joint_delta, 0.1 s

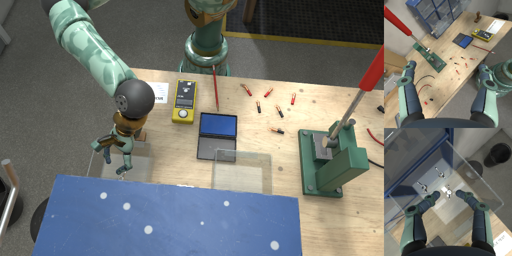R joints 60 94 -64 97 -120 81 1, 306 -543 197, 8 -51 -85, -99 -11 -3, 21, tips 0 -16 96, 0 16 97. L joints 58 51 -20 124 -73 82 -127, 333 98 374, 20 -80 -56, -92 3 -38, 83, tips 0 50 96, 0 -49 97. Torso joints 499. Camera 557 -563 775, -33 31 -89, 64 77 3

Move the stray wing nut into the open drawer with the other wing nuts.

R515567518582501478503501t500500500i500500500
